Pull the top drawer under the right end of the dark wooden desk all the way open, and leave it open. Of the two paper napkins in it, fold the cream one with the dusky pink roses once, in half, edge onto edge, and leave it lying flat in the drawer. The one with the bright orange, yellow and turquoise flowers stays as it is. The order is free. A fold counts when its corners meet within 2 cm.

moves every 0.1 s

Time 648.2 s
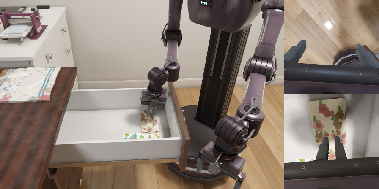C535 R511687472492600500599508507005e542621553 L560665369500600500425500566110e606607444

R500514501501500491500
R500512501500500495500
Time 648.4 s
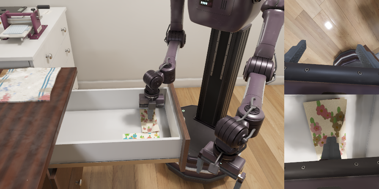C535 R511690472499600501600501507000e546620550 L560665369500600500425500566110e606607444

R501510501499500498510
R503505501
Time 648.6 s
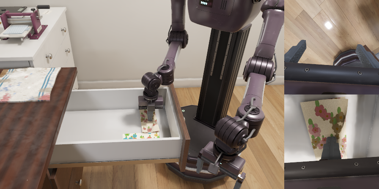C535 R511693472501600500600499507000e548620549 L560665368500600500425500566110e606607444

R504501501500500501519
R505500501
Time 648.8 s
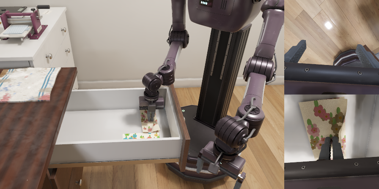C535 R512693472500600500600500507012e548620549 L560665369500600500425500566110e606607444

R505500502500500500517
R505501502
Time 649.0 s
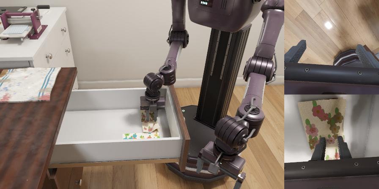C535 R513693472500600500600500507028e549620549 L560665369500600500425500566110e606607444

R505500502500501500510
R506500502
